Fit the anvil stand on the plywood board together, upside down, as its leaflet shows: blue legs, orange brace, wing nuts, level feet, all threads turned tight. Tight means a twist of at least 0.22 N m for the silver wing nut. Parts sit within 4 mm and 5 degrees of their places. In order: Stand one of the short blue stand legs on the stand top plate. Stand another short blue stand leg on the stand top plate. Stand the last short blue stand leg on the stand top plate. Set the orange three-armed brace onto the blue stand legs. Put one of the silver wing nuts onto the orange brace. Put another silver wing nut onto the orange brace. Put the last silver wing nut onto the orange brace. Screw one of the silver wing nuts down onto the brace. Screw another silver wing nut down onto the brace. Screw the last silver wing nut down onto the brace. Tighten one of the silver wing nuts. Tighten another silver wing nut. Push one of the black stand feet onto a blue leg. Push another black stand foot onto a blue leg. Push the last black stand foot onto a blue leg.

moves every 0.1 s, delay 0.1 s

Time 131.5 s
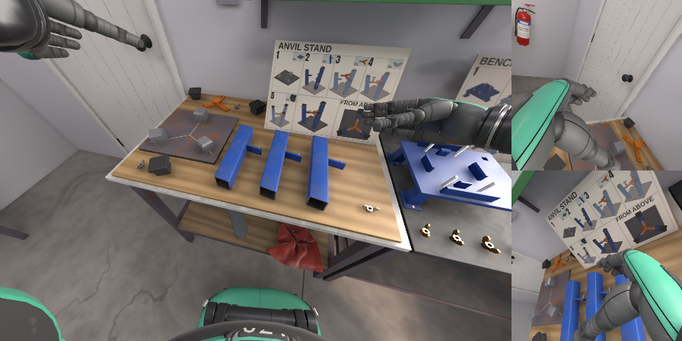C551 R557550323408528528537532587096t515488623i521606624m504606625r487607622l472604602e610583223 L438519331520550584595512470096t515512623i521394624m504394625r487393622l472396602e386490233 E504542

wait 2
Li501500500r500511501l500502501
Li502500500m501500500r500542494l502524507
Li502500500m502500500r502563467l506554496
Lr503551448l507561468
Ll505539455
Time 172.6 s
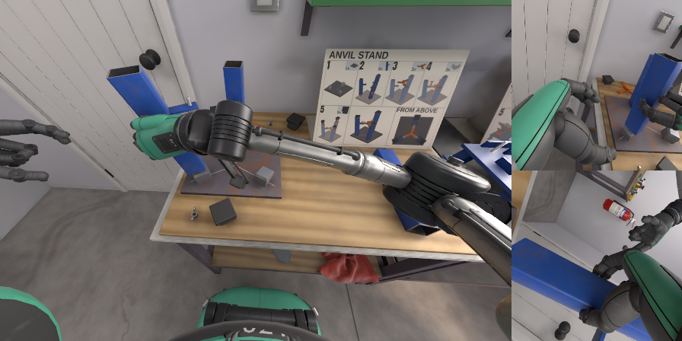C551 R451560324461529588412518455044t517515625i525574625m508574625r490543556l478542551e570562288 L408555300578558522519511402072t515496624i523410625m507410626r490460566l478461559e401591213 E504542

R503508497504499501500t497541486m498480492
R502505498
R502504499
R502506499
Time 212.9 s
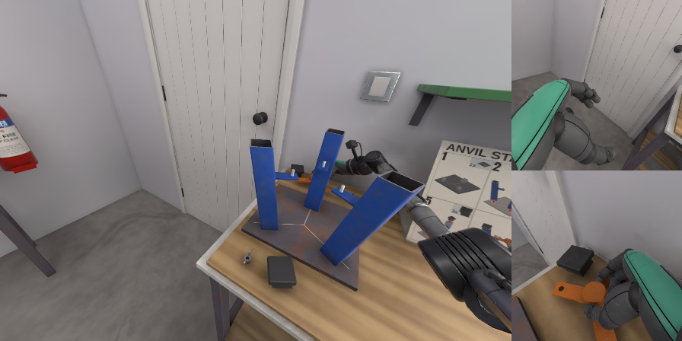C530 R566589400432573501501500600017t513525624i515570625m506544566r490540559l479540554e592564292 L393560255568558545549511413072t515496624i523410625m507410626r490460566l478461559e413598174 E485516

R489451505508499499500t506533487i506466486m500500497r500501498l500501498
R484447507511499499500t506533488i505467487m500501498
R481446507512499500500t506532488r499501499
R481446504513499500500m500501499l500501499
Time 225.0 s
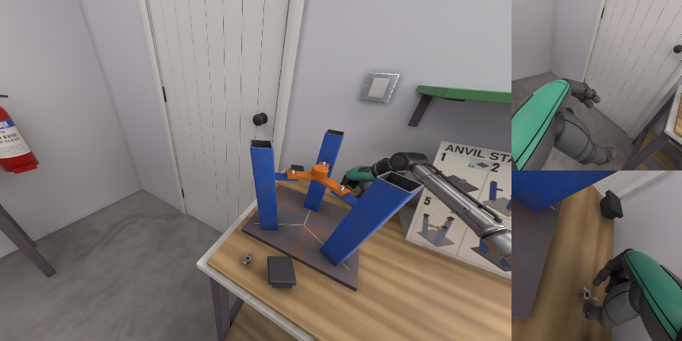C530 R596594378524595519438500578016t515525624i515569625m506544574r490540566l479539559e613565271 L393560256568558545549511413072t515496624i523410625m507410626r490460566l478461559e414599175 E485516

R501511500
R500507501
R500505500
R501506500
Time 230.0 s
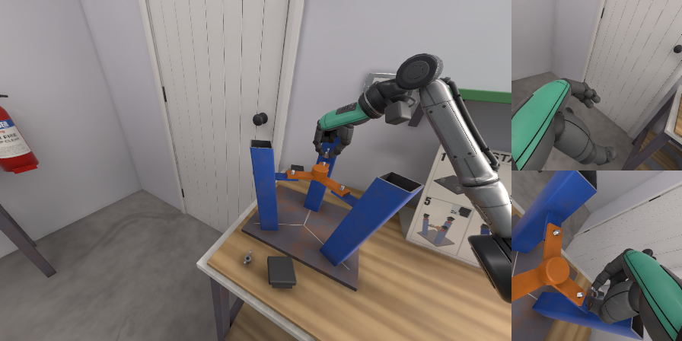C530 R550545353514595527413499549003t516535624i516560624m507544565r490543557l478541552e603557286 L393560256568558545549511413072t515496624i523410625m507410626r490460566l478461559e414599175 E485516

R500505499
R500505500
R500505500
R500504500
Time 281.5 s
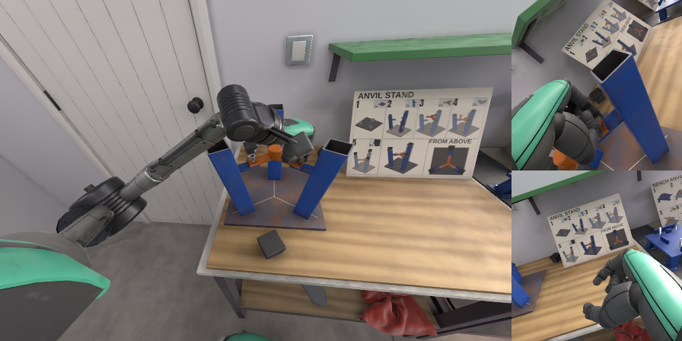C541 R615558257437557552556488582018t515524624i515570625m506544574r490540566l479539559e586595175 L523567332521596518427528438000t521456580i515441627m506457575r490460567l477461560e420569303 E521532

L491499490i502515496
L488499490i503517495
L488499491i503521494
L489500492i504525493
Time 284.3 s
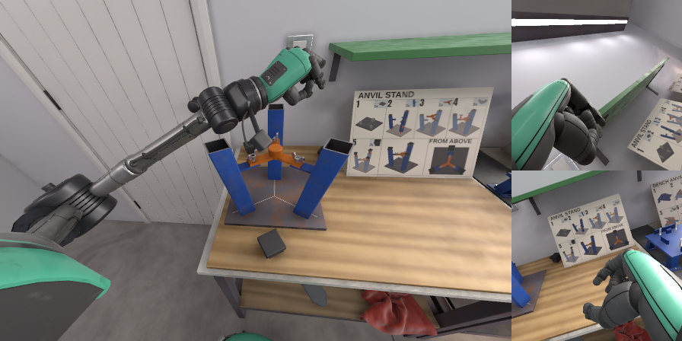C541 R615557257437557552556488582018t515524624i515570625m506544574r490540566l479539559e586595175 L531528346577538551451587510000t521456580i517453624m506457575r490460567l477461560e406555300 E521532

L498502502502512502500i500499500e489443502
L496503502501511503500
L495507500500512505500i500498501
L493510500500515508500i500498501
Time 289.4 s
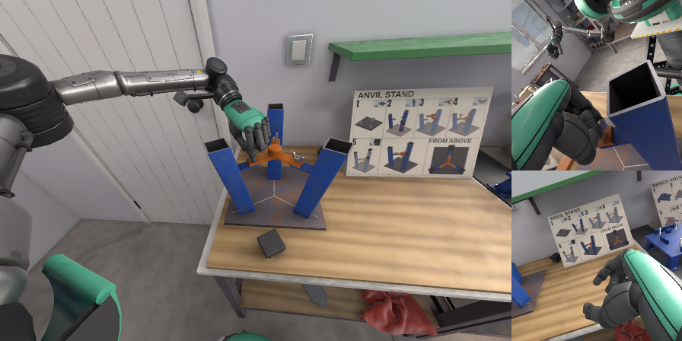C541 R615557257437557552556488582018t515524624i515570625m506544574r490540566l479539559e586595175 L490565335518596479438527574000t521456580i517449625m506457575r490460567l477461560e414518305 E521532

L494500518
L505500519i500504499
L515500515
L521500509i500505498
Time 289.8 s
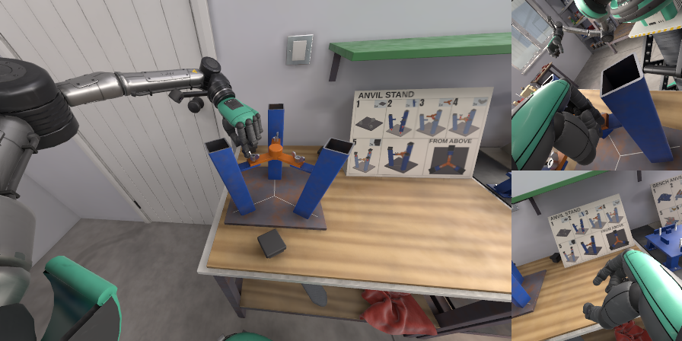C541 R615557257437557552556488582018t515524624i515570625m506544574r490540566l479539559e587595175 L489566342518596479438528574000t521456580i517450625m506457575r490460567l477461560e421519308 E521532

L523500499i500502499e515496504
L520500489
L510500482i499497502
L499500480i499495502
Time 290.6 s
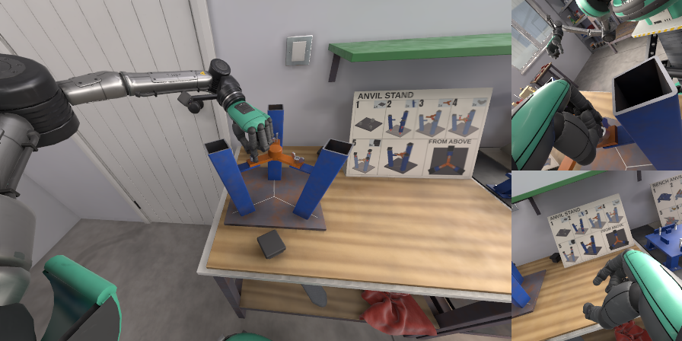C541 R615558257436557552556488582018t515524624i515570625m506544574r490540566l479539559e586595175 L493566335518596479438527574000t521456580i517454624m506457575r490460567l477461560e417518306 E521532

L486500515i499497501
L496500519
L508500518i500502499
L517500515
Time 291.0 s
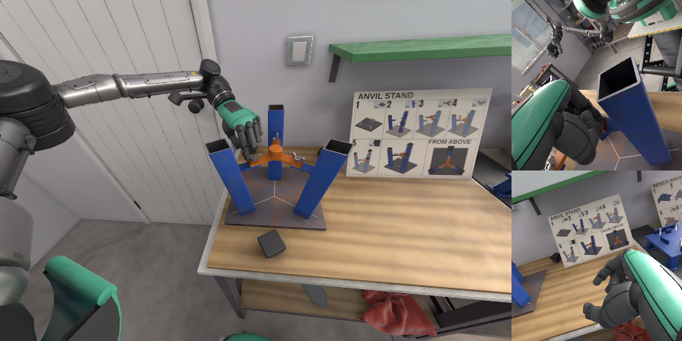C541 R615558257437557552556488582018t515524624i515570625m506544574r490540566l479539559e586595176 L488566340518596479438528574000t521456580i516448626m506457575r490460567l477461560e417519307 E521532

L522500507
L523500497i499497501e514495503
L517500487
L508500481
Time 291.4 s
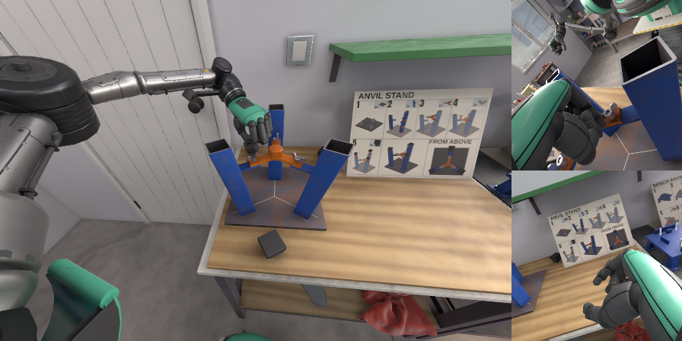C541 R615557257437558552556488582018t515524624i515570625m506544574r490540566l479539559e587595175 L495566343518596479438528574000t521456580i518454624m506457575r490460567l477461560e425518309 E521532

L496499480i499497501
L486499483
L479500491i499498501
L477500500i499498501
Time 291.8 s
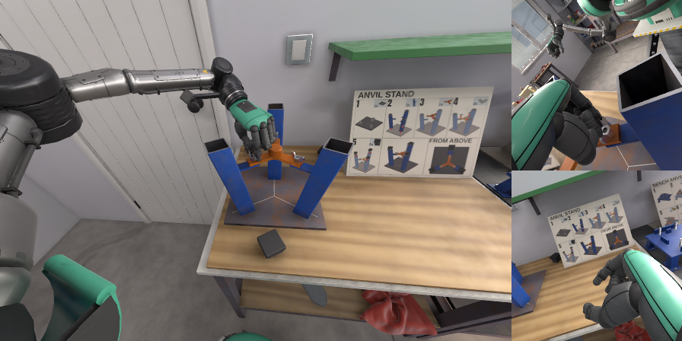C541 R615557256437557552556488582018t515524624i515570625m506544574r490540566l479539559e586595175 L494566335518596479438527574000t521456580i517450625m506457575r490460567l477461560e416517305 E521532

L481500510
L488500517i500504499
L500501519i501505498
L511500518i501506498
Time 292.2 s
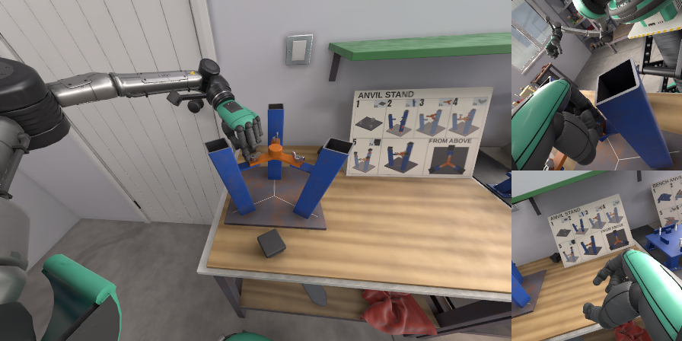C541 R615557257437557552556488582018t515524624i515570625m506544574r490540566l479539559e587595175 L487566338518596479438528574000t521456580i516446626m506457575r490460567l477461560e415518306 E521532

L519500511
L523500504
L521500494i500501500
L516499485i500501500
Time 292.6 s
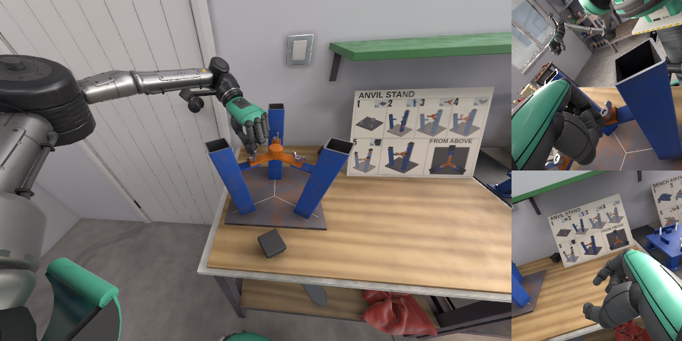C541 R615557256437557552556488582018t515524624i515570625m506544574r490540566l479539559e587595175 L494566343518596479438528574000t521456580i518455623m506457575r490460567l477461560e424519309 E521532

L505499481e489494494
L494500481e484495493
L484500485
L478500492i499498500
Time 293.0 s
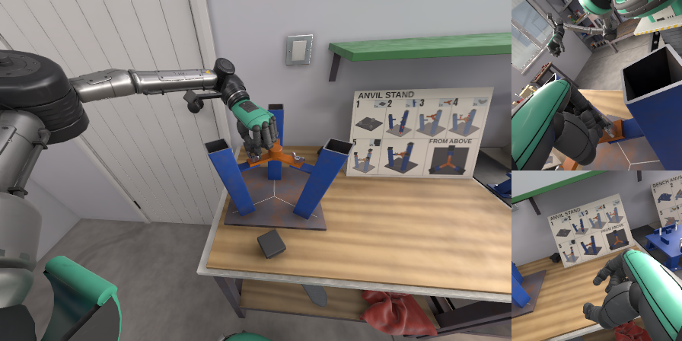C541 R615557257437557552556488582018t515524624i515570625m506544574r490540566l479539559e586595175 L496566337518596479438527574000t521456580i518456623m506457575r490460567l477461560e420517307 E521532

L479499501i499498500
L484500508
L490501511
L495500511i501506498
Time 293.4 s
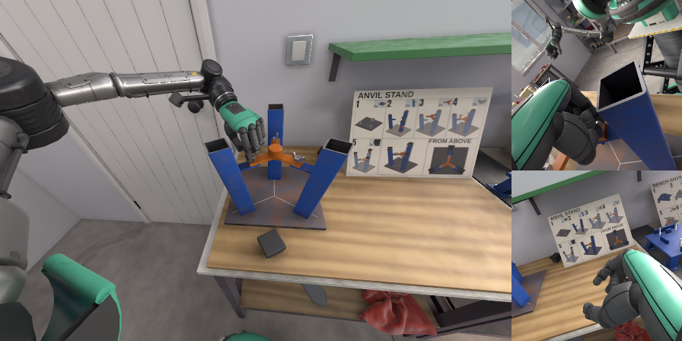C541 R615557257437557552556488582018t515524624i515570625m506544574r490540566l479539559e586595176 L489566336518596479438528574000t521456580i516447626m506457575r490460567l477461560e415518305 E521532

L497500508i501509497
Li502512496
Li502514495
Li503516495
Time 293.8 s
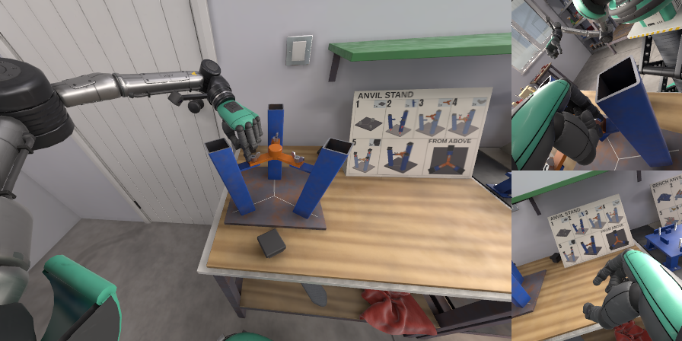C541 R615557257437557552556488582018t515524624i515570625m506544574r490540566l479539559e586595176 L488566338518596479439528574000t521456580i516443627m506457575r490460567l477461560e416518306 E521532

Li503517494
L496500503i503519493
L494501504i503522492
L494501510i504520492
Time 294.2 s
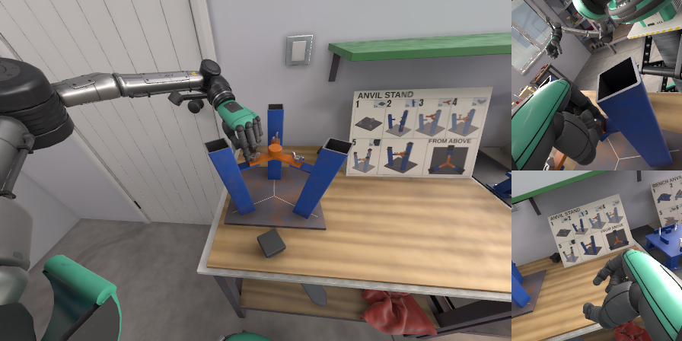C541 R615557257437557552556488582018t515524624i515570625m506544574r490540566l479539559e586595176 L487566338518596479439528574000t521456580i516445626m506457575r490460567l477461560e415518306 E521532

L494501515i504521492
L497501518i503518493
L499501519i504520492
L498502517i501520492
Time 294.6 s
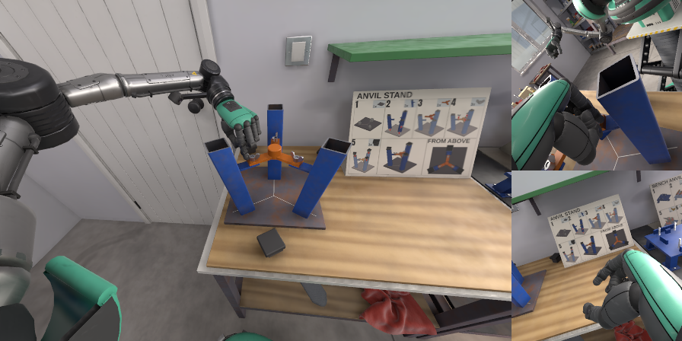C540 R615557257437557552556488582018t515524624i515570625m506544574r490540566l479539559e586595177 L487566341517596478439528574000t521456580i518445627m506457575r490460567l477461560e417519308 E521532

hold
Li499498501
L501498498i498498501
L502498497i498494502
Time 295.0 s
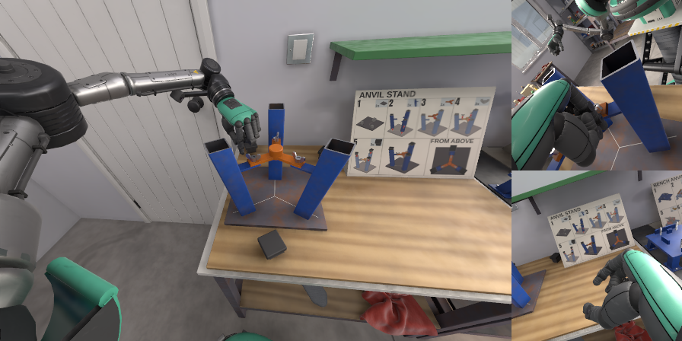C541 R615557256437558552556488582018t515524624i515570625m506544574r490540566l479539559e586595175 L486567344518596479438528574000t521458581i519458622m506457575r490460567l477461560e420519307 E521532

L508499497i499497501
L515500497
L516500498
L512500499
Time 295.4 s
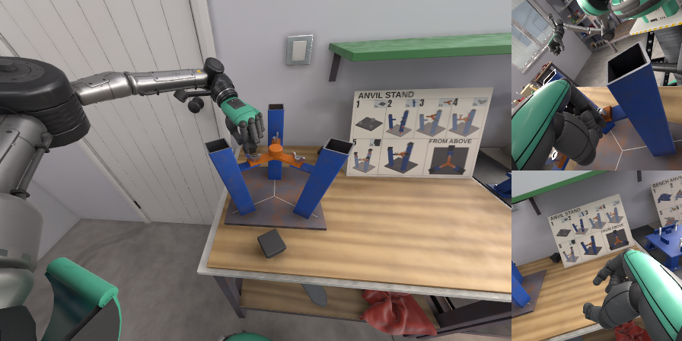C541 R615557257437557552556488582018t515524624i515570625m506544574r490540566l479539559e587595175 L491567343518596479438527574000t521457581i518455623m506457575r490460567l477461560e422519308 E521532

L506499499
hold
hold
L500500500
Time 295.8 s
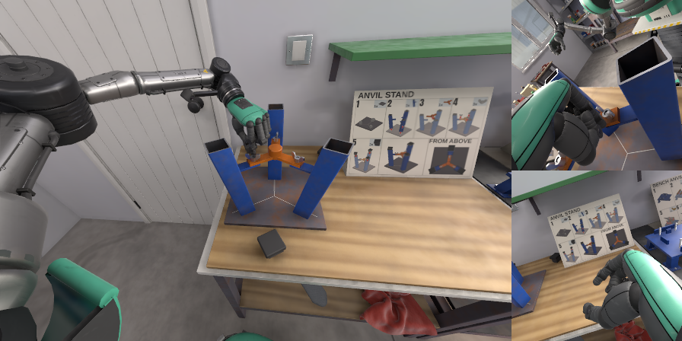C541 R615557257437557552556488582018t515524624i515570625m506544574r490540566l479539559e586595175 L493566343518596479438527574000t521457581i518455623m506457575r490460567l477461560e423519309 E521532

hold
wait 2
L499500501
hold
hold
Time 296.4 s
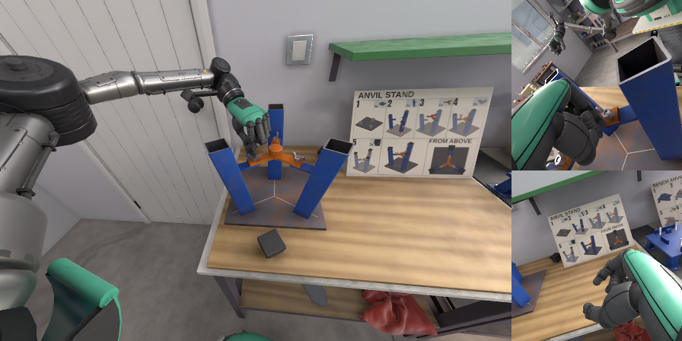C541 R615557257437557552556488582018t515524624i515570625m506544574r490540566l479539559e586595175 L493567343518596479438527574000t521457581i518455623m506457575r490460567l477461560e423519309 E521532

hold
L504500498
L508500497
L509499495
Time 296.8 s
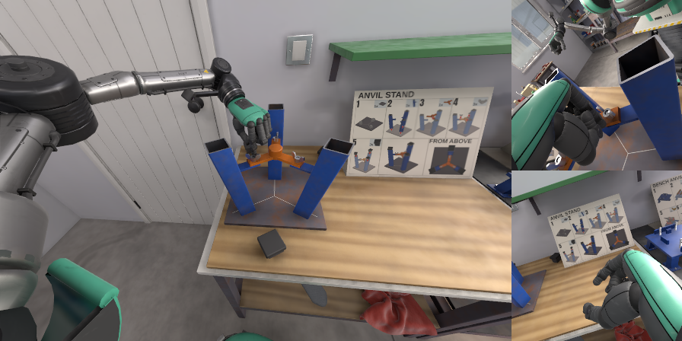C541 R615557257437557552556488582018t515524624i515570625m506544574r490540566l479539559e587595175 L495567343518596479438527574000t521457581i518455623m506457575r490460567l477461560e424519309 E521532

L506499494e500495498
L503500495
hold
hold
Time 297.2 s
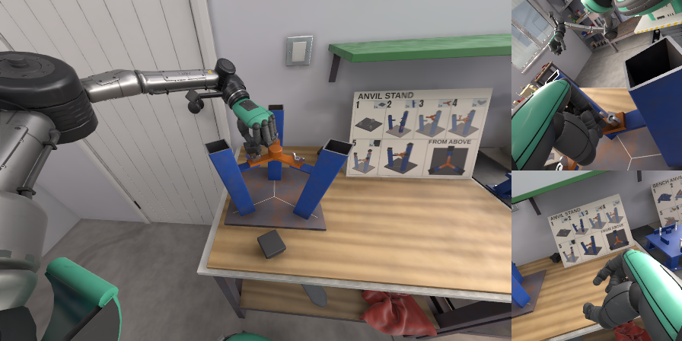C541 R615558257437557552556488582018t515524624i515570625m506544574r490540566l479539559e586595176 L497567341518596479438527574000t521457581i518455623m506457575r490460567l477461560e424518309 E521532

hold
L501499497
L502499493
L500499491
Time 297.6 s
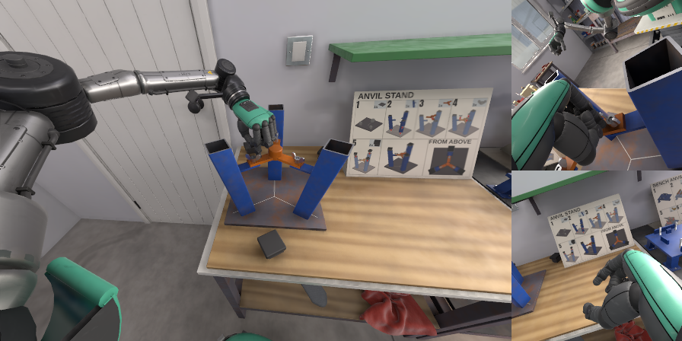C541 R615558257437557552556488582018t515524624i515570625m506544574r490540566l479539559e586595175 L497567340518596479438527574000t521457581i518455623m506457575r490460567l477461560e424518309 E521532

L497500491i499495502
hold
Li499493502
Li499492503
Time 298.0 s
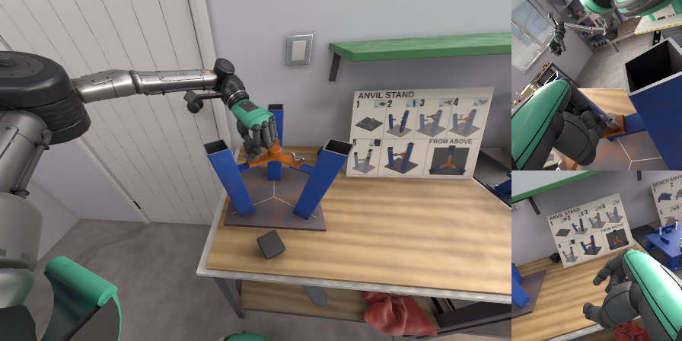C541 R615558257436557552556488582018t515524624i515570625m506544574r490540566l479539559e586595175 L497567339518596479438527573000t521457581i518457623m506457575r490460567l477461560e421517307 E521532

hold
L497500492i499491503
L495500489i499492503
L493500486
L493500486i498491503
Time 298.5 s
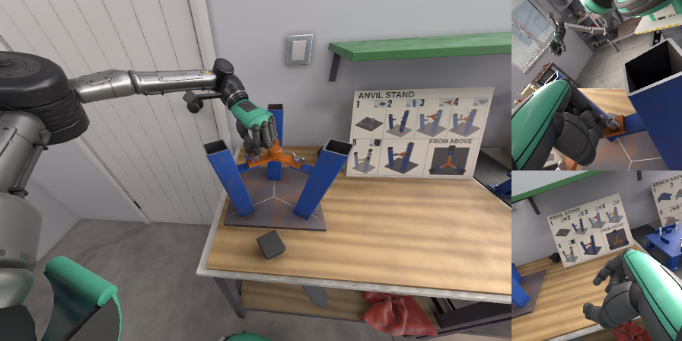C541 R615558256436558551556489582018t515524624i515570625m506544574r490540566l479539559e586595174 L496567338519596480438527573000t521457580i518458623m506457575r490460567l477461560e420517306 E521532

Li498489504
hold
L494500487i498488504
hold
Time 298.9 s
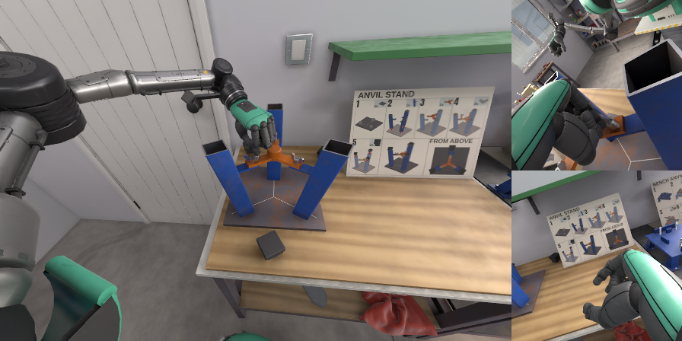C541 R615558256436558551556489582018t515524624i515570625m506544574r490540566l479539559e586595174 L496567338518596480438527573000t521457580i518456623m506457575r490460567l477461560e420517306 E521532

L495500489i498488504
L497500492i498486504
L499497496i498485504
L502493500500500500500i498486504
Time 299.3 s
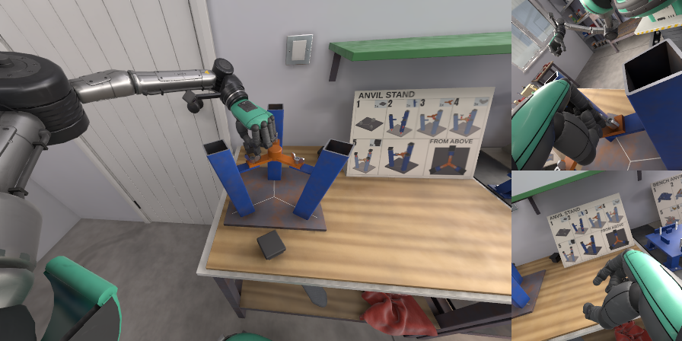C541 R615558257436558552556488582018t515524624i515570625m506544574r490540566l479539559e586595174 L496567339518596479438528573000t521456580i518454624m506457575r490460567l477461560e421517307 E521532

L506486503500498498500i498486504
L510480504499496497500
L515478507498491493500i500499500
L519478510497486489500i501509498
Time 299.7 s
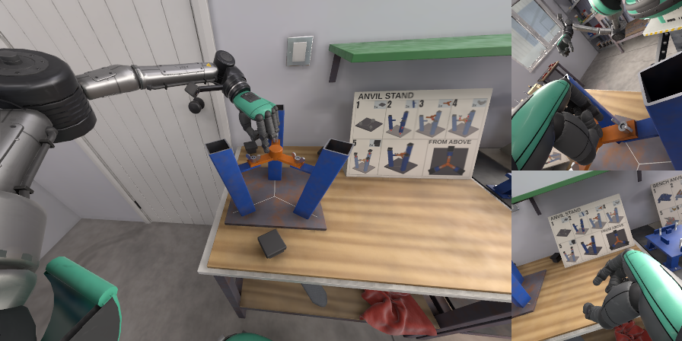C540 R615558257437557552556488582018t515524624i515570625m506544574r490540566l479539559e586595176 L500561341522595479436531570000t521456580i516441627m506457575r490460567l477461560e424517309 E521532

L523479513496482486500i502512497
L527480514495479485500i501508498
L530481514495477484500
L530482515495477483500e488506496
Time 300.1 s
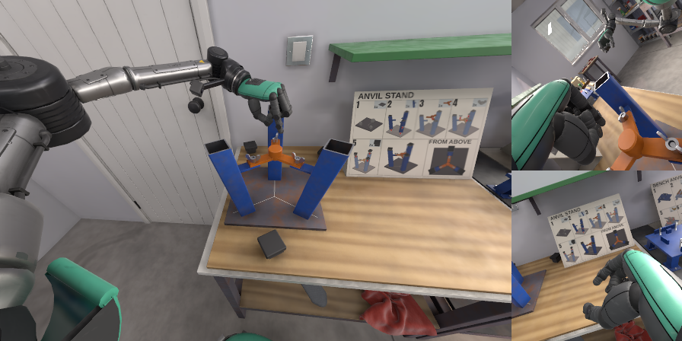C541 R615558257437557552556488582018t515524624i515570625m506544574r490540566l479539559e586595175 L513551348549586484426551545000t521456580i517452625m506457575r490460567l477461560e419519308 E521532

L530483516494477483500
L530486516494476485500
L529489515494475486500
L529492513494475487500
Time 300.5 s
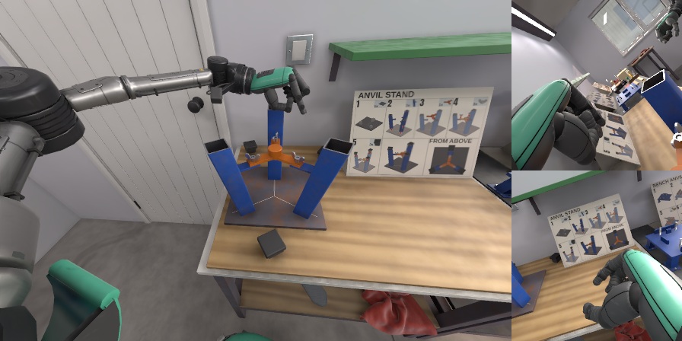C541 R615557257437557552556488582018t515524624i515570625m506544574r490540566l479539559e586595175 L527543355570572498429569514000t521456580i517452625m506457575r490460567l477461560e416522307 E521532

L528497511495474489500
L526502509495473492500
L521507506496472495500
L516510503496472499500
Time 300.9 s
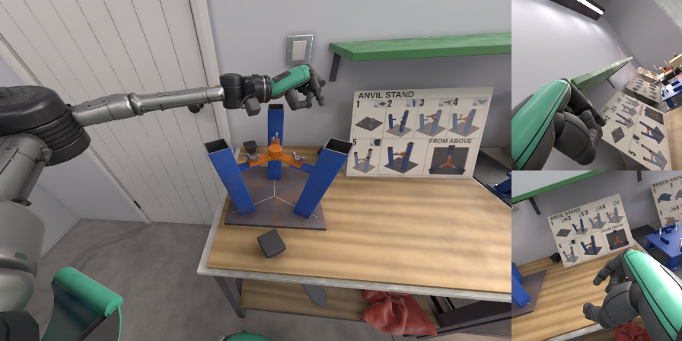C541 R615557257437557552556488582018t515524624i515570625m506544574r490540566l479539559e586595175 L537543360575564519438577486000t521456580i517452625m506457575r490460567l477461560e415527307 E521532

L507512500496472504500
L499512498496473508500
L488512498495475511500e501488499
L479512499493478515500
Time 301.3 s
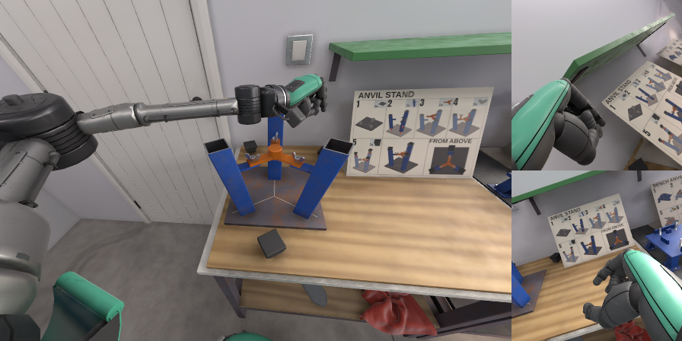C541 R615557257437557552556488582018t515524624i515570625m506544574r490540566l479539559e586595175 L539548361558570541444571457000t521456580i517452625m506457575r490460567l477461560e416529308 E521532

L468512502490481517500
L460510505487484518500
L456508508484488516500
L456507509483492513500
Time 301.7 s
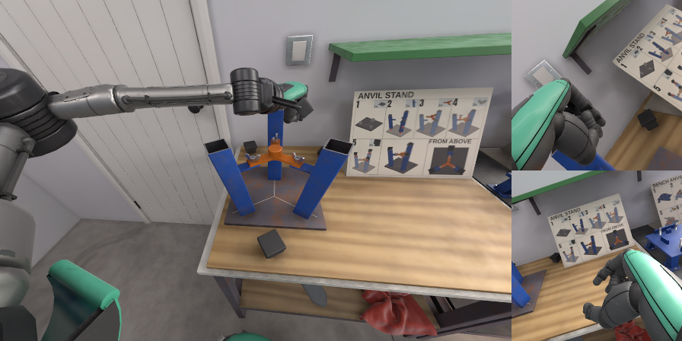C541 R615558257437557552556488582018t515524624i515570625m506544574r490540566l479539559e586595175 L520554363526589537445545430000t521456580i517452625m506457575r490460567l477461560e412520304 E521532

L464508507485496509500e488493491
L475509505489498505500e493495494
L487508503494499503500e497500498
L495507501
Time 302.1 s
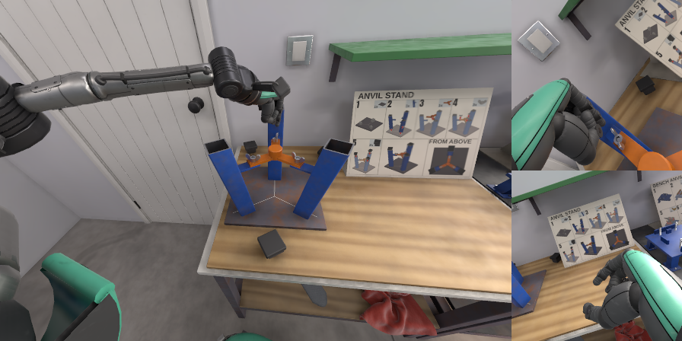C541 R615557257437557552556488582018t515524624i515570625m506544574r490540566l479539559e586595175 L509558365516596523445528422000t521456580i517452625m506457575r490460567l477461560e409518302 E521532

L499504500
hold
L500500500
hold
L501500498
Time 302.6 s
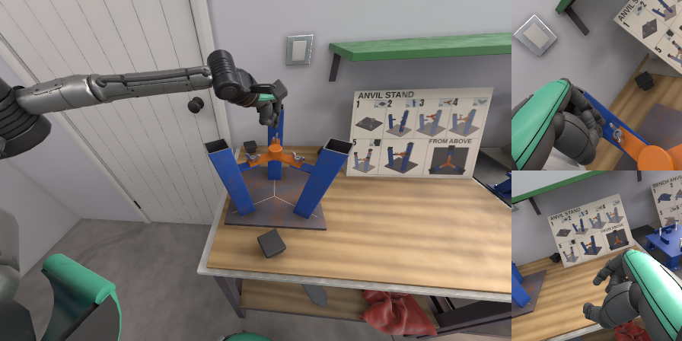C541 R615557257437557552556488582018t515524624i515570625m506544574r490540566l479539559e586595175 L508559365516596523445528421000t521456580i517452625m506457575r490460567l477461560e408519302 E521532

L507502487
L512505478
L510509483
L504513493
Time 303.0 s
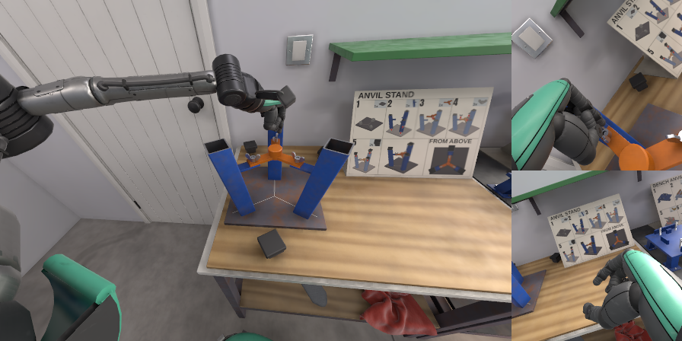C541 R615557257437557552556488582018t515524624i515570625m506544574r490540566l479539559e586595175 L511561359516596523445528422000t521456580i517452625m506457575r490460567l477461560e409519302 E521532

L500514499
L499511500
L497506496
L494501492
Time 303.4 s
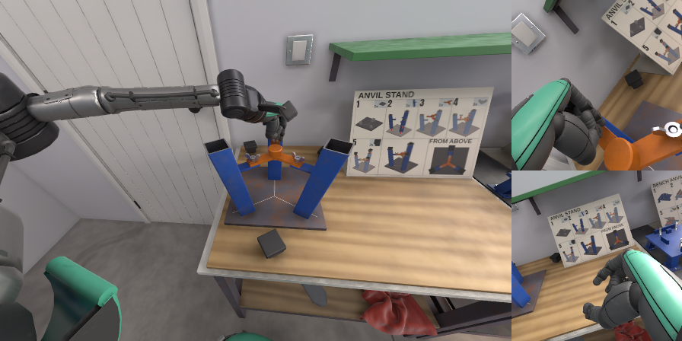C541 R615557257437557552556488582018t515524624i515570625m506544574r490540566l479539559e586595175 L511566358516596523445528421000t521456580i517452625m506457575r490460567l477461560e409521302 E521532

L492500493
L492499496e493499495
L492500500e493498495
L492500502
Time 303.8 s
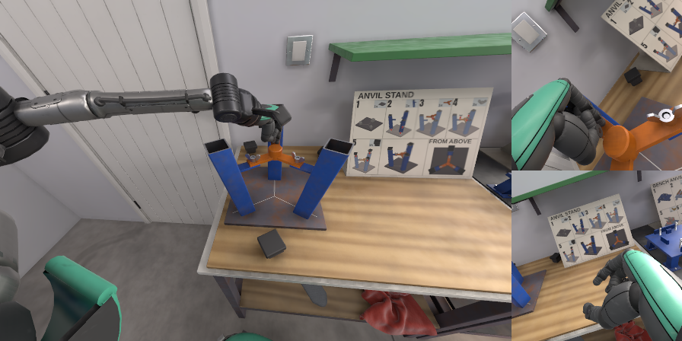C541 R615557257437557552556488582018t515524624i515570625m506544574r490540566l479539559e586595175 L509566356516596523445528422000t521456580i517452625m506457575r490460567l477461560e406521301 E521532

L495500502
hold
hold
L495500503
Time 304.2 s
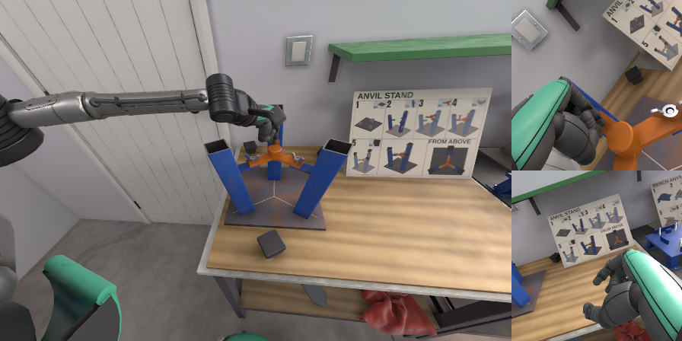C541 R615558257437557552556488582018t515524624i515570625m506544574r490540566l479539559e586595175 L507566356516596523444528422000t521456580i517452625m506457575r490460567l477461560e404521300 E521532

L492500505
L491500508500499500500
L491500510i500501500
L492500509
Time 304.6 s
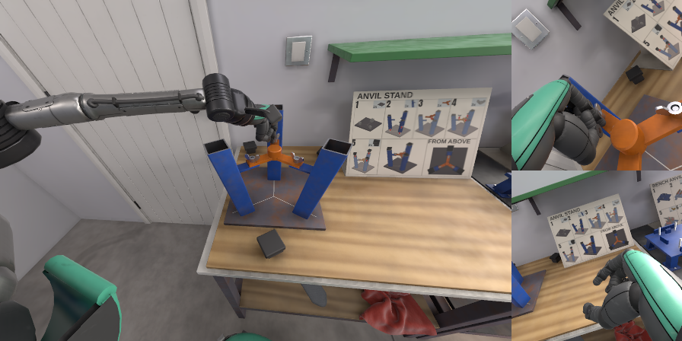C541 R615558257436557552556488582018t515524624i515570625m506544574r490540566l479539559e586595176 L506566358516596522444528422000t521456580i518453624m506457575r490460567l477461560e403522300 E521532

hold
hold
L492500505
L492500504i499497501
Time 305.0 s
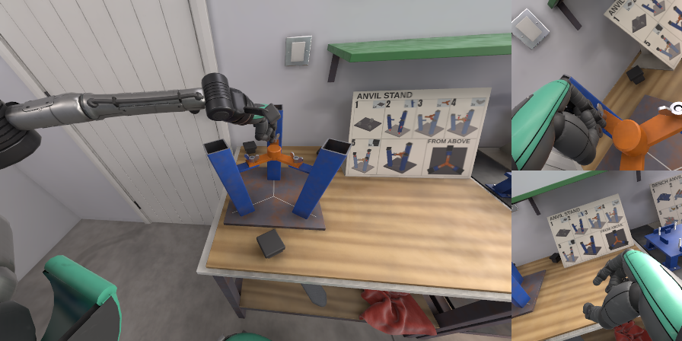C541 R615558257436557552556488582018t515524624i515570625m506544574r490540566l479539559e586595176 L505566358516596522444528422000t521456580i518454624m506457575r490460567l477461560e403522300 E521532

L491500504
L491500504
Li498498500
hold
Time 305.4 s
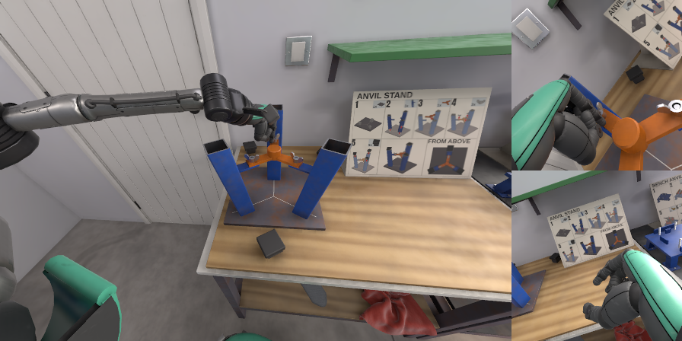C541 R615558257436557552556488582018t515524624i515570625m506544574r490540566l479539559e586595176 L505566357517596522444528422000t521456580i518452625m506457575r490460567l477461560e402522299 E521532

hold
Li498495502
hold
L493500512
L495500519i498498500
